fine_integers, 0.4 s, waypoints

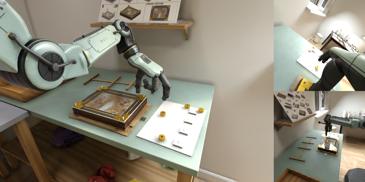R 644 163 93, 0 0 -100, 42 -91 0, 97, tips 19 -1 149, 30 113 151, 8 117 149, -14 48 80. Base. Camera 242 -281 411, 53 71 -46, 79 -61 -3
64438,16349,9277,-30661,-6763,-1,9717,1933,-82,14875,3028,11341,15096,805,11749,14948,-1352,4820,7953,0,0,0

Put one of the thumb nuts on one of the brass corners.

64652,14984,8890,-30671,-6756,11,6714,1926,1650,14870,3023,10119,14986,801,9987,14947,-1355,4820,7964,-4,-1,0
